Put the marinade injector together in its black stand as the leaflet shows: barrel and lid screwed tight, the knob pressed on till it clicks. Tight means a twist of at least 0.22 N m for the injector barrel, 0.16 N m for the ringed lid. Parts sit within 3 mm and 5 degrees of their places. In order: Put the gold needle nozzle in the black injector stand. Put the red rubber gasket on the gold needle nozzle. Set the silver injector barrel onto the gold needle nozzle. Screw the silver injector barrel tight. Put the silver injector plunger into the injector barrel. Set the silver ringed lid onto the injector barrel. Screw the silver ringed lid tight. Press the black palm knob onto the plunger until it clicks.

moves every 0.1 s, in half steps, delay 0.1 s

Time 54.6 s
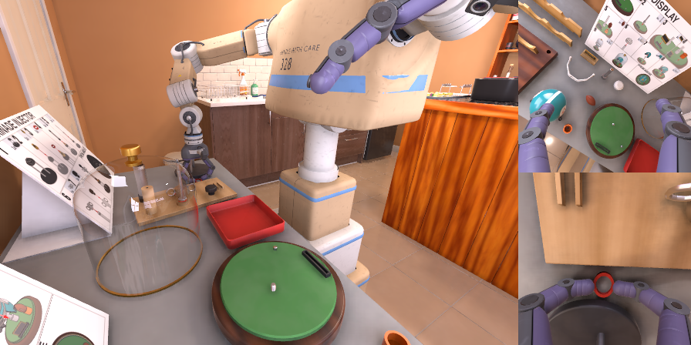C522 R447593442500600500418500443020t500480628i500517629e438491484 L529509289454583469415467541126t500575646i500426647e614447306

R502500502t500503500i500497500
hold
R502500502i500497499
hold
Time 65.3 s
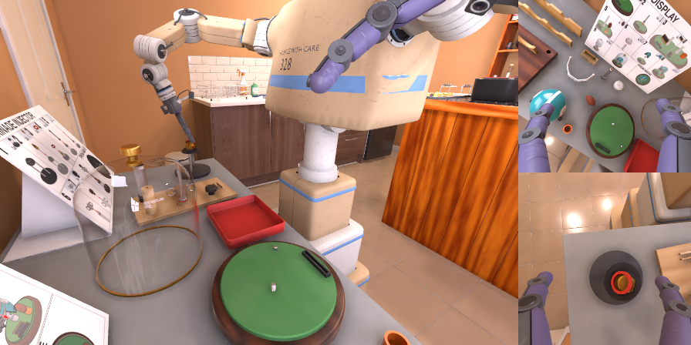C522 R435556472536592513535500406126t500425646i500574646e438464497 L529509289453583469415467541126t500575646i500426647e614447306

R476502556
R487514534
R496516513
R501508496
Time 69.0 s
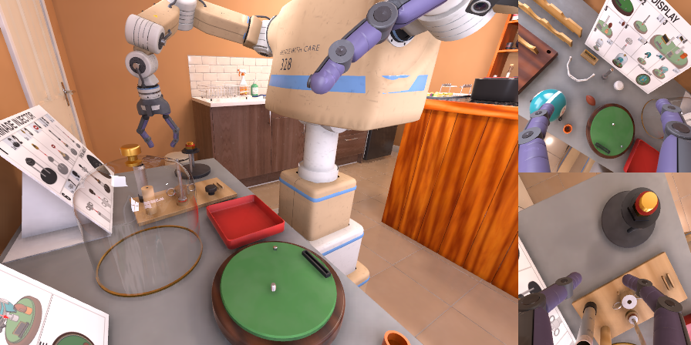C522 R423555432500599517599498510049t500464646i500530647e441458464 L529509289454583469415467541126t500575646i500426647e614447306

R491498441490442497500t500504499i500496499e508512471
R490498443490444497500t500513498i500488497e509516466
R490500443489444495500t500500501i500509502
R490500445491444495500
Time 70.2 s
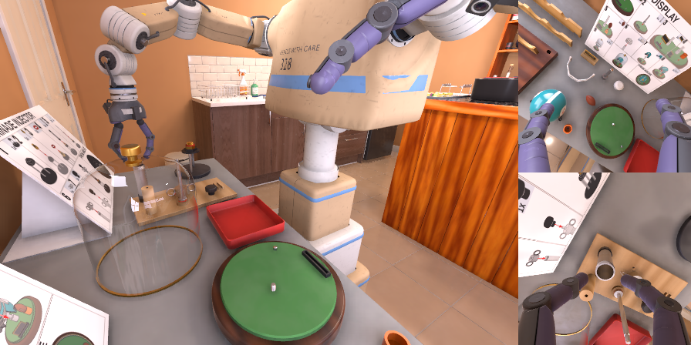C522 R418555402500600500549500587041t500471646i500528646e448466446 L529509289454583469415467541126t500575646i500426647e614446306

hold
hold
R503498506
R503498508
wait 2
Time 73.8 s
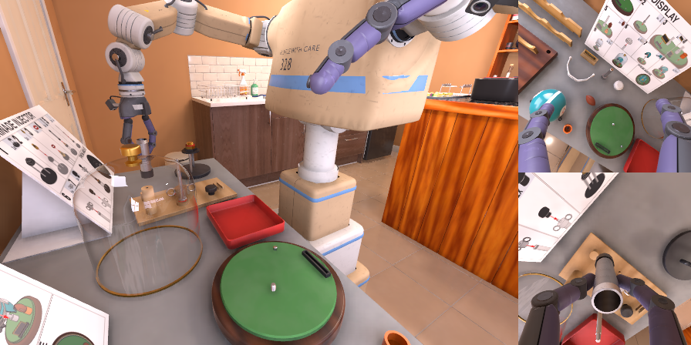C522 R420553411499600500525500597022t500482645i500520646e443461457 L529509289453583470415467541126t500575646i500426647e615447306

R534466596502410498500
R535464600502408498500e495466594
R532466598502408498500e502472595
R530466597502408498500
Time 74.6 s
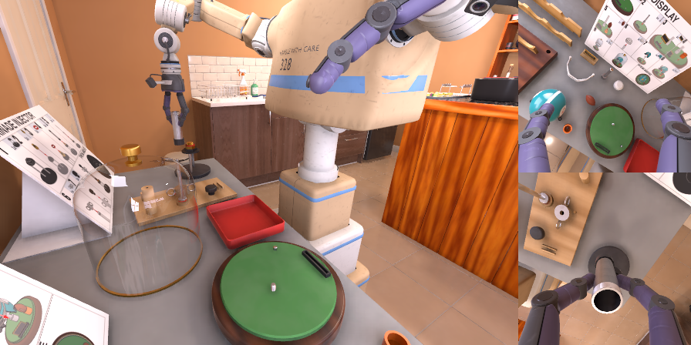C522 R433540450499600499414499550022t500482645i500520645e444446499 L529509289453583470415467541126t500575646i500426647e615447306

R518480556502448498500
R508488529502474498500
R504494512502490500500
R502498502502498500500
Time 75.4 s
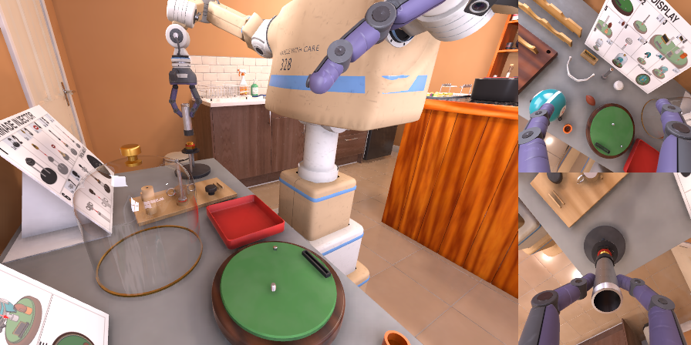C522 R437536462500600500401500512022t500482645i500520645e448446511 L529509289454583469415467541126t500575646i500426647e614447306

R500528502
R500524502
R502518502
R502512502e492518501
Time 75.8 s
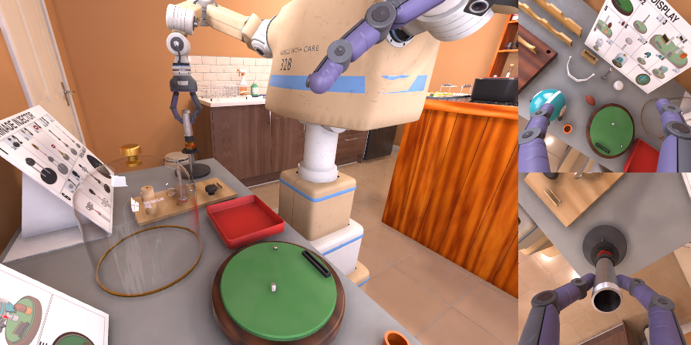C522 R437542462500600500401500512022t500482645i500520645e446449510 L529509289454583469415467541126t500575646i500426647e614447306

hold
hold
hold
hold
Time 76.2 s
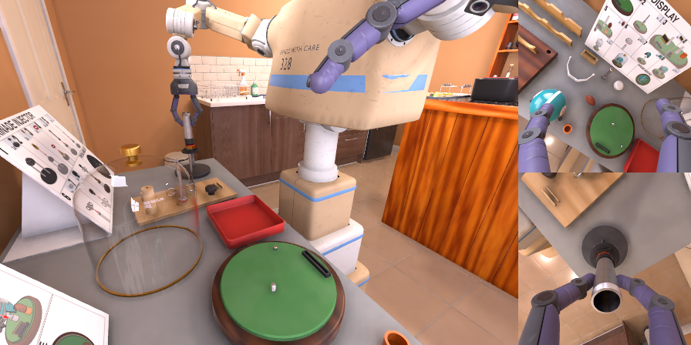C522 R437544462500600500401500512022t500482645i500520645e445451510 L529509289454583469415467541126t500575646i500426647e614447306

R502500502500546498500
R502500502500592498500
R502500502500612500500
R502500502500614500500e500502498
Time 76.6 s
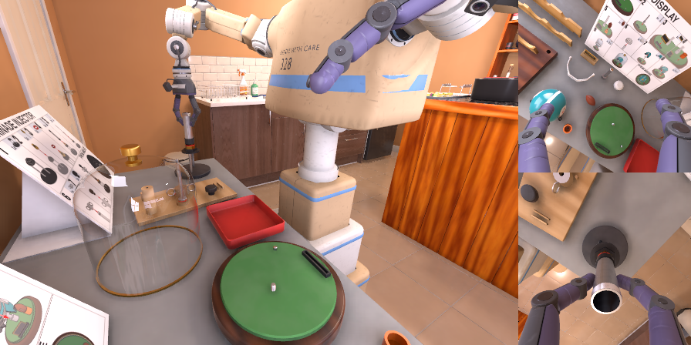C522 R437544462500600500415500553022t500482645i500520645e445452511 L529509289454583469415467541126t500575646i500426647e614447306

R502498502500612500500
R502498502500614500500
R502500502498612500500
R500500502500614500500
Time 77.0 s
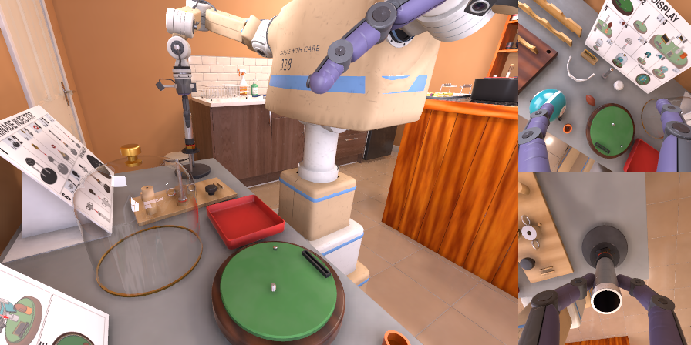C522 R437544462500600500481500598022t500482645i500520645e445453511 L529509289454583469415467541126t500575646i500426647e614447306

R500500502500614500500e497502496
R502500502500612500500
R502500502500612500500
R502500502500612500500
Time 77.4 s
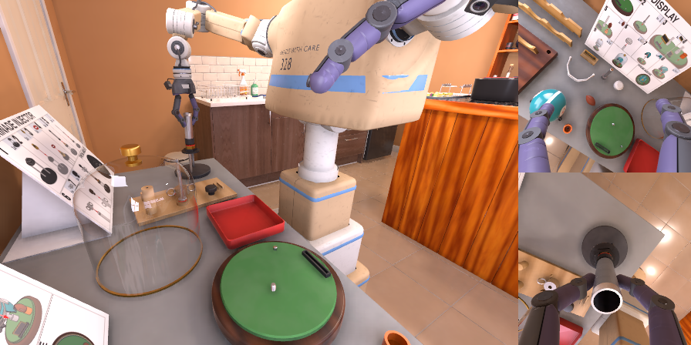C522 R437544462500600500559500580022t500482645i500520645e445454511 L529509289454583469415467541126t500575646i500426647e614447306

R500500502500614500500e499498496
R500500502500614500500
R500498502500612500500t500528486i500457474
R500500502500616500500
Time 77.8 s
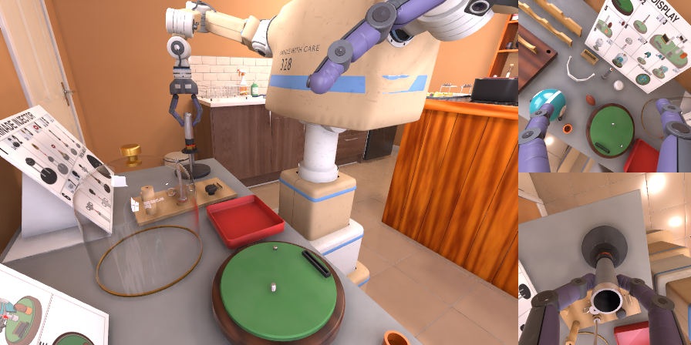C522 R437544462500600500600500510022t500482645i500520645e444454511 L529509289454583469415467541126t500575646i500426647e614447306

R502500502500612500500
R502498502500612500500e499498496
R502500502500614500500
R500500502500616500500
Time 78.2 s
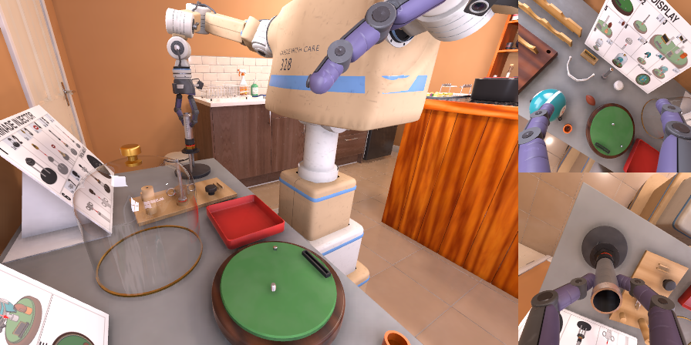C522 R437544462500600500575500433022t500482645i500520645e444455511 L529509289454583469415467541126t500575646i500426647e614447306

R500498502500612500500
R500500502500612500500
R502500502500616500500e498502498
R502498502500612500500e501490494
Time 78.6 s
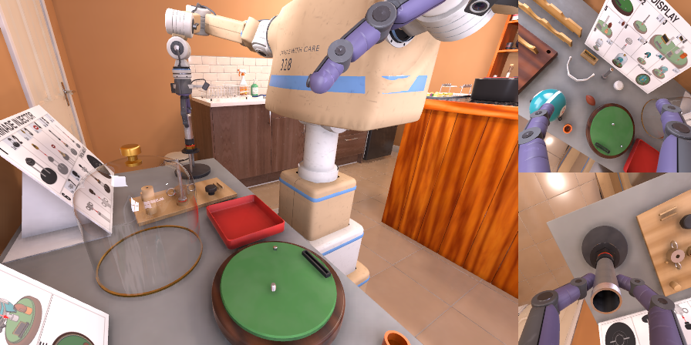C522 R437544462500600500501500400022t500482645i500520645e444457512 L529509289454583469415467541126t500575646i500426647e614447306

R500500502500614500500e501486494
R500500502500614500500
R501498504500614500500
R503498504500606500500e500504500
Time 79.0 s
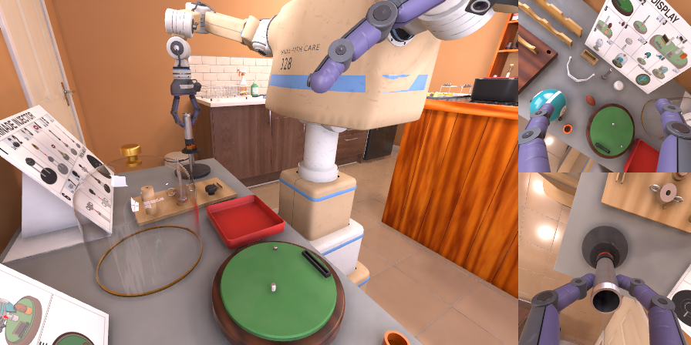C522 R437544462500600500427500431022t500482645i500520645e444455511 L529509289453583469415467541126t500575646i500426647e614446306

R503500504500568500500
R502500502500526500500
hold
hold
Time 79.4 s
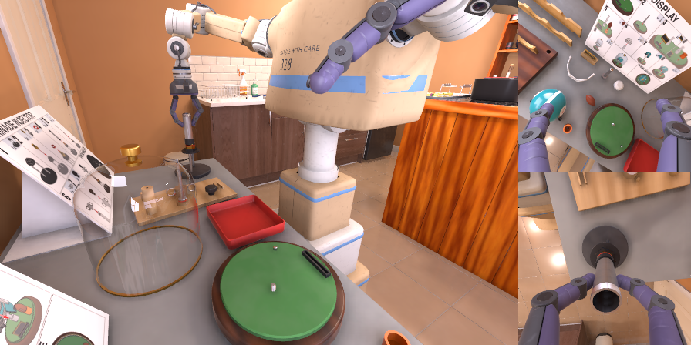C522 R437544462500600500406500466022t500482645i500520645e444456511 L529509289454583469415467541126t500575646i500426647e614447306

R500498502t500522491i500466483
R500496502500498500500t500508497i500487496
R500496502500492500500t500499500i500501500
R500496502500478500500t500497500i500503500
R502498500500440500500t500497500i500504500
R502498500500404500500e499492494
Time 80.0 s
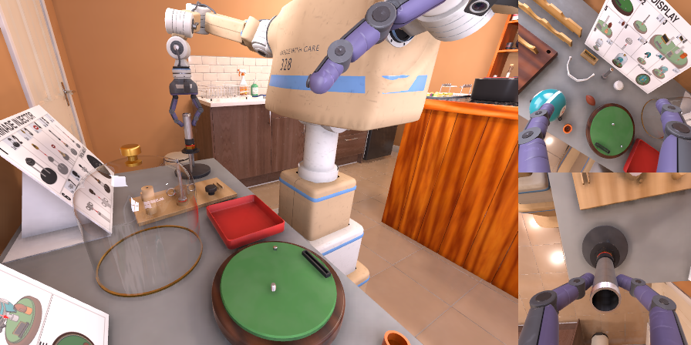C522 R437544462500600500409500459027t500479645i500522646e444456511 L529509289454583469415467541126t500575646i500426647e614447306

R502498502500386500500i500501500
R502496502500380500500t500498500
R502498502500382500500t500498500i500501500e501492494
R502498502500380500500t500497500
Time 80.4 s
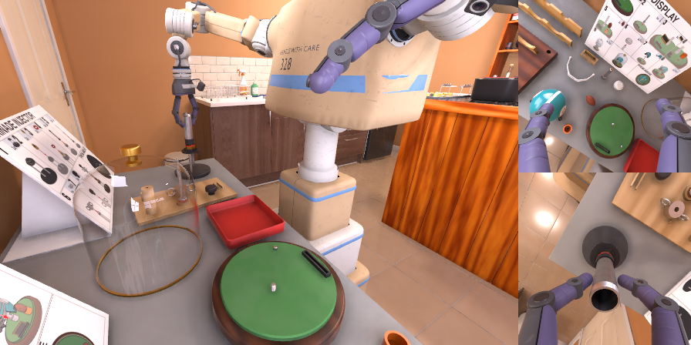C522 R437544462500600501462500407031t500477645i500524646e444455511 L529509289454583469415467541126t500575646i500426647e614447306

R502498502500382500500i500502501
R502498502500382500500
R502498502500380500500e501492496
R502498502500382500500
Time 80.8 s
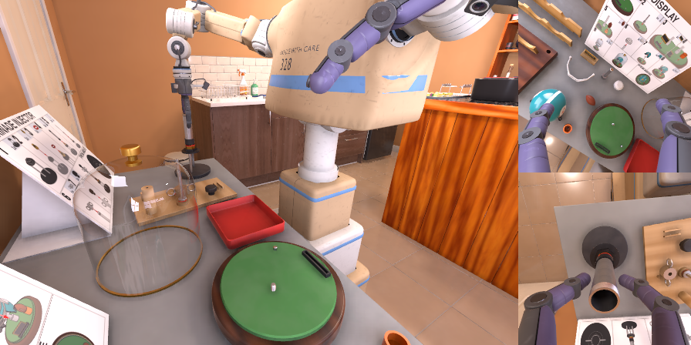C522 R437544462500600500548500412036t500474645i500526647e444454511 L529509289454583469415467541126t500575646i500426647e614447306

R502498502500382500500t500499501
R500498502500384500500
R500498502500382500500e500496500
R500498502500380500500
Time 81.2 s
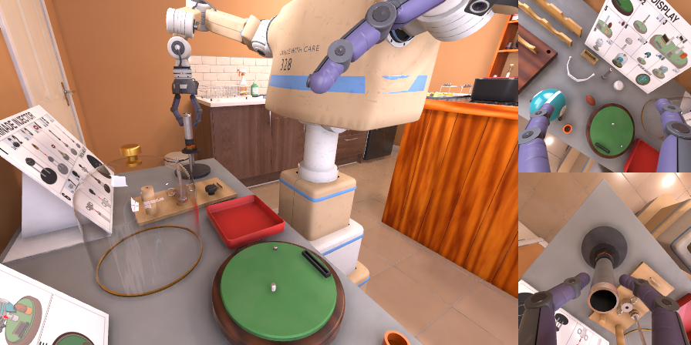C522 R437544462500600500598500478037t500473646i500526647e445453511 L529509289454583469415467541126t500575646i500426647e614447306

R502496502500382500500
R503496504500382500500e502492500
R501498504498380500500
R500498502498380500500
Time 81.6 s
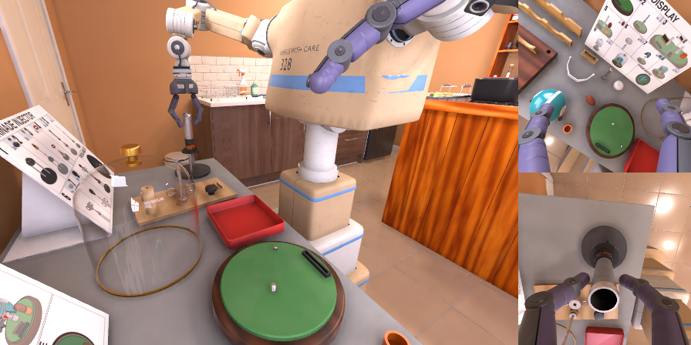C522 R437544462500600500579500561037t500473646i500526647e445452511 L529509289454583469415467541126t500575646i500426647e614447306

R500498502500382500500e499496496
R502498502500382502500
R502498502500382500500
R502498502500390500500
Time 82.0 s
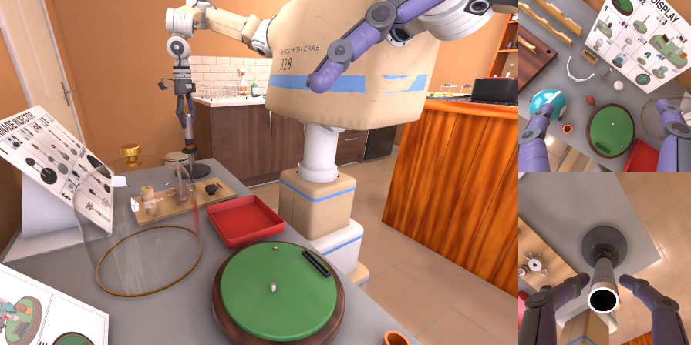C522 R437544462500600500504500600037t500473646i500526647e445451511 L529509289454583469415467541126t500575646i500426647e614447306

R500498502500428500500
R500498502500472500500
hold
hold
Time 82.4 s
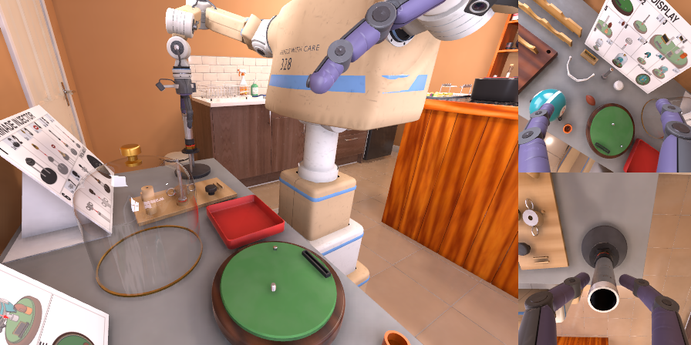C522 R437544462500600500453500588037t500473646i500526647e445451510 L529509289454583469415467541126t500575646i500426647e614447306

hold
hold
R502498500
hold
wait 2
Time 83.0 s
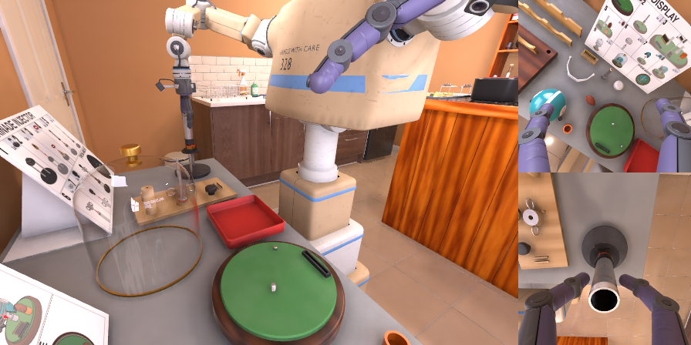C522 R437544462500600500453500588037t500473646i500526647e445451510 L529509289454583469415467541126t500575646i500426647e614447306

Rt500511500i500489500
Rt500509498i500488497
Rt500504500i500496500
Rt500507497i500491497
Rt500520492i500474489
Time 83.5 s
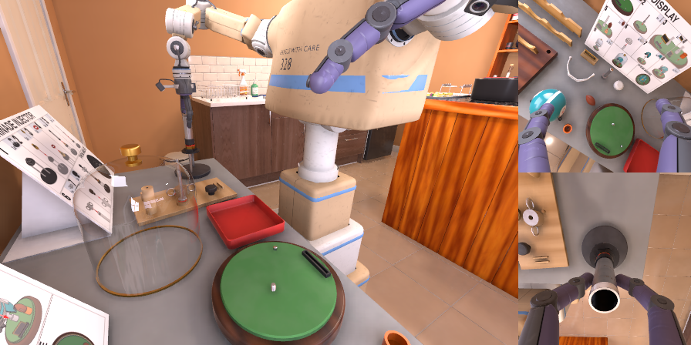C522 R437544462500600500453500588026t500478646i500521646e445451510 L529509289454583469415467541126t500575646i500426647e614447306

Rt500530485i500460477
Rt500531483i500457473
R502496502498502500500t500530484
R502496502498526500500
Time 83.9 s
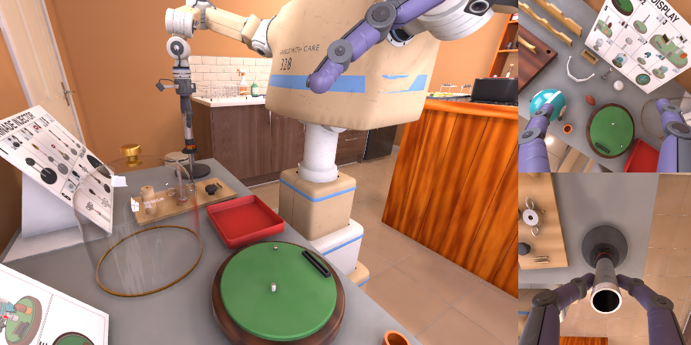C522 R437544462500600500453500588022t500482645i500520646e445451510 L529509289454583469415467541126t500575646i500426647e614447306

R502496502500566500500
R502498502500596500500
R502498502500610500500
R502498502500612500500
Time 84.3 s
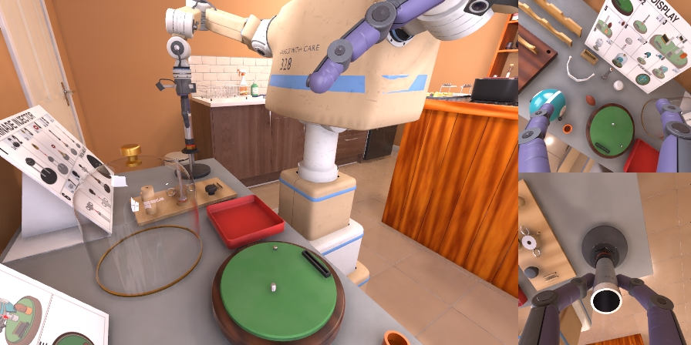C522 R437544462500600499493501600022t500482645i500520646e445453511 L529509289454583469415467541126t500575646i500426647e614447306

R502498502500612500500
R502498502500612500500e499500496
R502498500500612500500
R502498500500610500500
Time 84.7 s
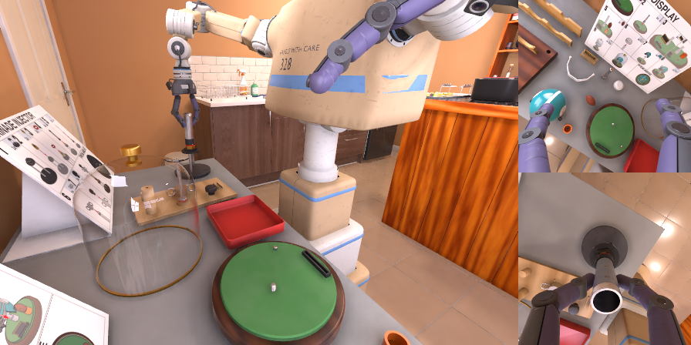C522 R437544462500600499567500574022t500482645i500520646e445454511 L529509289454583469415467541126t500575646i500426647e614447306

R502498500500614500500
R502498502500612500500e497502496
R502498502500610500500
R502498502500610500500
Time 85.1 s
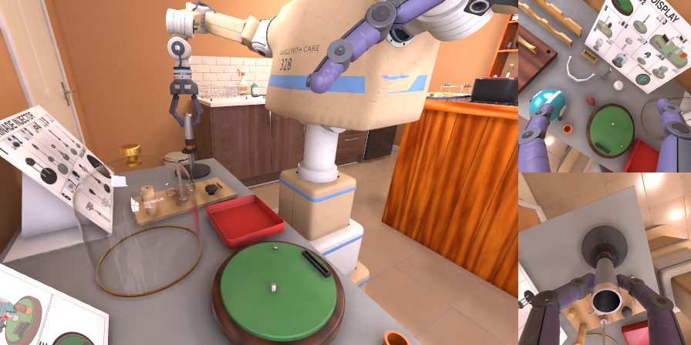C522 R437544462500600500600500502022t500482645i500520646e444455511 L529509289454583469415467541126t500575646i500426647e614447306

R502498500500610500500
R500498500500612500500e497502496
R500498502500612500500
R502498502500612500500
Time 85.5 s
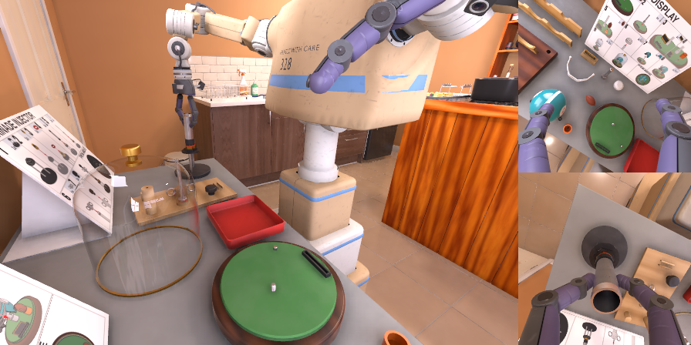C522 R437544462500600500570501429022t500482645i500520646e444456511 L529509289454583469415467541126t500575646i500426647e614447306

R502498502500612500500e499498496
R500498502500610500500
R500498502500612500500
R502498502500610500500
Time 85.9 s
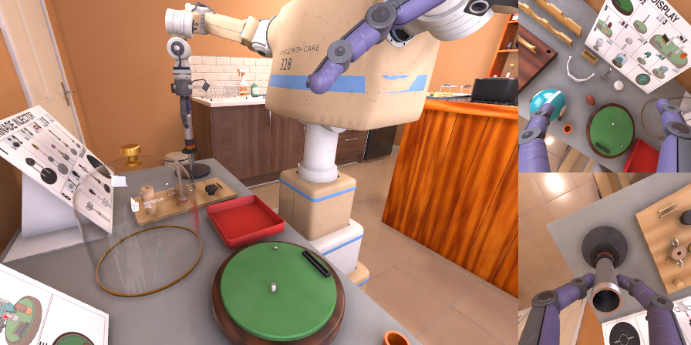C522 R437544462500600501497501400022t500482645i500520646e444456511 L529509289454583469415467541126t500575646i500426647e614447306

R500498502500614500500e501490496
R500498502500614500500
R500498502500612500500e502492498
R502498502498588500500
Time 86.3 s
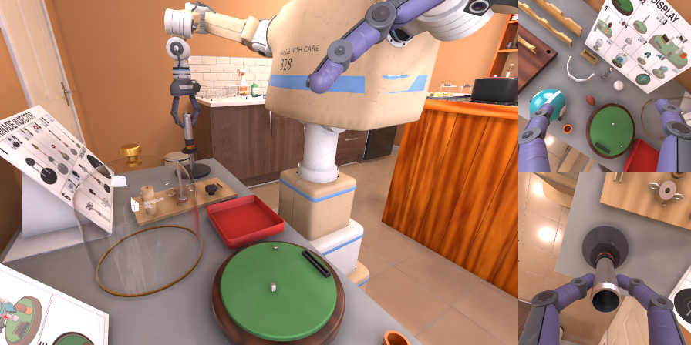C522 R437544462501600501425501433022t500482645i500520646e444455511 L529509289454583469415467541126t500575646i500426647e614447306

R502498502500544500500
hold
R500498502500500500500
hold
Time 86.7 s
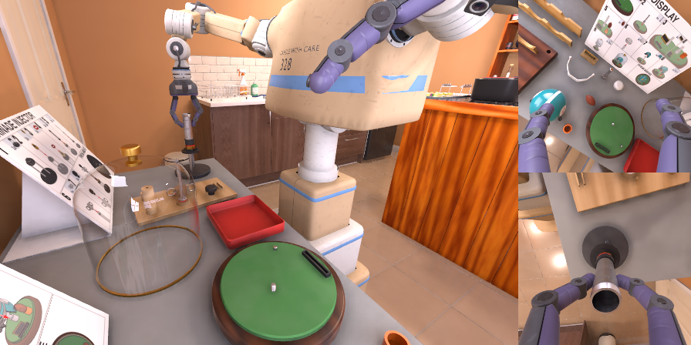C522 R437544462501600500405501468022t500482645i500520646e444455511 L529509289454583469415467541126t500575646i500426647e614447306

hold
R502496502t500515494i500475490
Rt500499500i500499500
R502496502500492500500t500498500i500502500
R502496502500478500500t500497500i500504500
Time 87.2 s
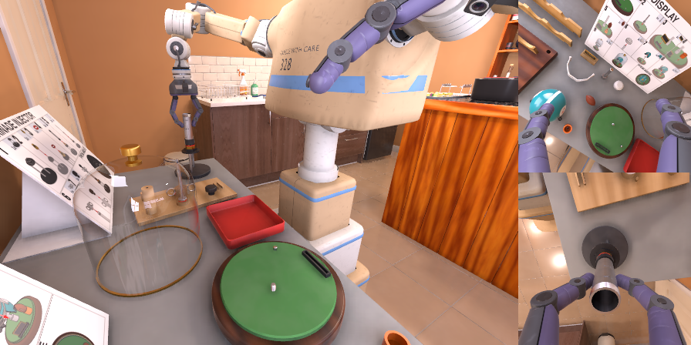C522 R437544462501600500406501466026t500479646i500521647e444455511 L529509289454583469415467541126t500575646i500426647e614447306

R502496502500442500500t500496500i500505500
R502498502500404500500t500495500i500505500
R502498502500386500500i500503500e499494494
R502498500500382500500i500501500
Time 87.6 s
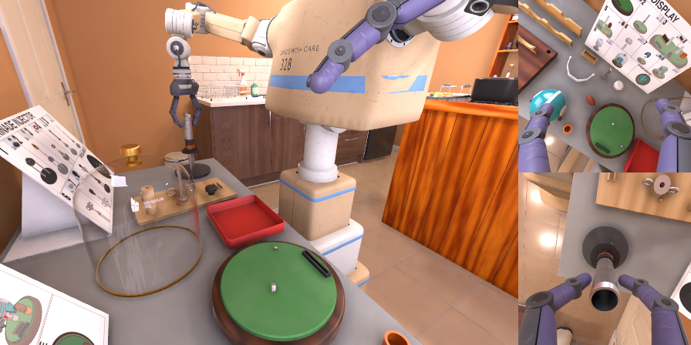C522 R437544462501600500434501425036t500474646i500526646e444455511 L529509289454583469415467541126t500575646i500426647e614447306

R502498500500382500500
R502498502500380500500e501492496
R502498502500382500500
R502496502500380500500
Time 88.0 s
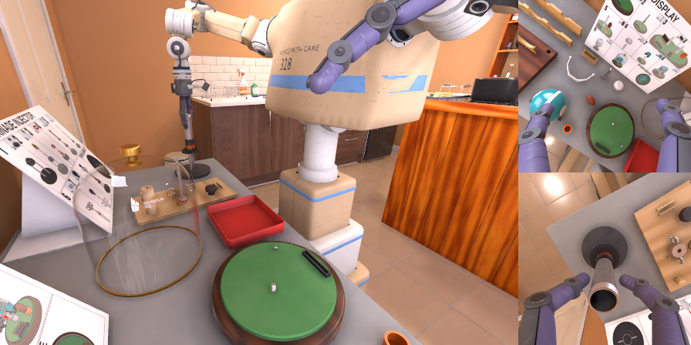C522 R437544462500600501514501401037t500473646i500526647e444454510 L529509289454583469415467541126t500575646i500426647e614447306

R502498502500380500500
R501498504500384500500e502492498
R501498504500384500500
R502498502500382500500
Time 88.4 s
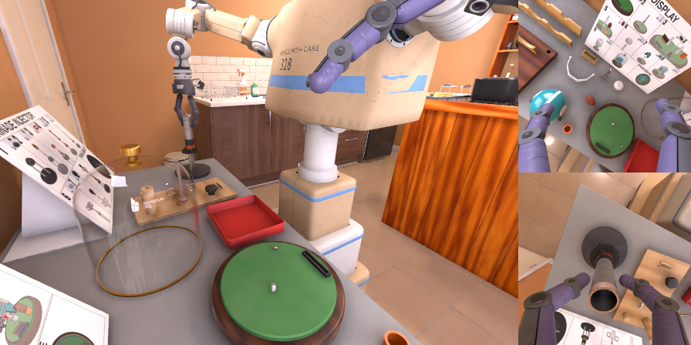C522 R437544462500600500585500447037t500473646i500526647e444453510 L529509289454583469415467541126t500575646i500426647e614447306

R502498502498382500500
R500496502498384500500e502496502
R500496502500382500500
R502498502500382502500e501490494
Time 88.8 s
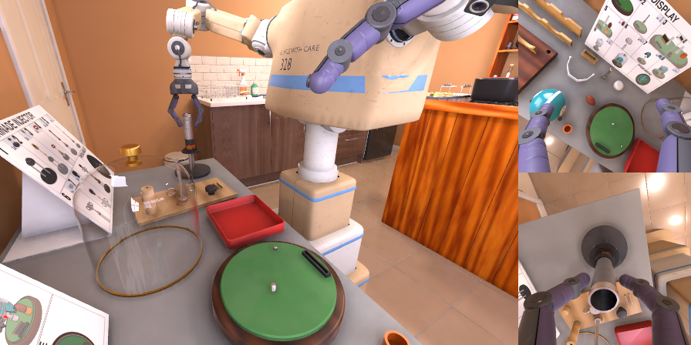C522 R437544462500600499595500530037t500473646i500526647e445452511 L529509289454583469415467541126t500575646i500426647e614447306

R502500502500382500500
R500498502500382500500
R500498502500382500500
R500498502500380500500
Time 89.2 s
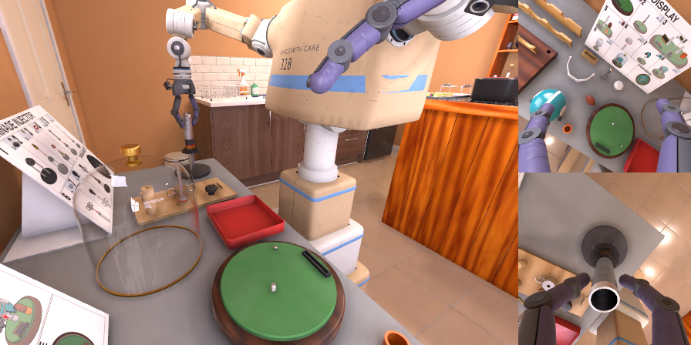C522 R437544462500600500539500592037t500473646i500526647e445451510 L529509289454583469415467541126t500575646i500426647e614447306

R502498502500382500500
R502496502498388500500
R502496502498430500500
R500498502
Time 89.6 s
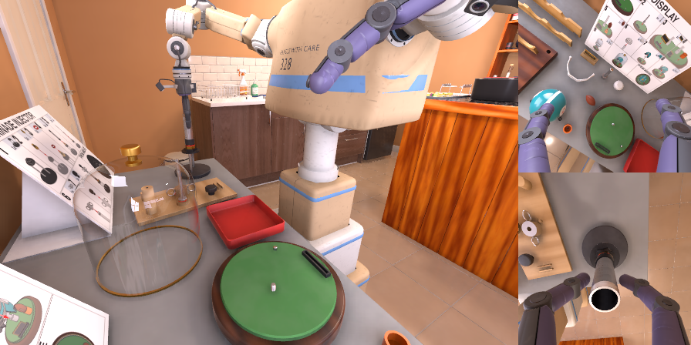C522 R437544462500600499460501592037t500473646i500526647e445451510 L529509289454583469415467541126t500575646i500426647e614447306

hold
hold
Rt500505500i500494500
Rt500502500i500496499
Rt500512497i500481494
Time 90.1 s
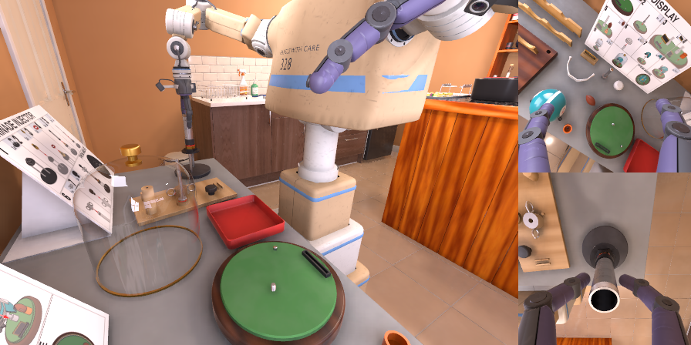C522 R437544462500600499456501590035t500474646i500525647e445452511 L529509289454583469415467541126t500575646i500426647e614447306

Rt500504500i500496500
Rt500500501
Rt500512496i500482494
Rt500524489i500465482
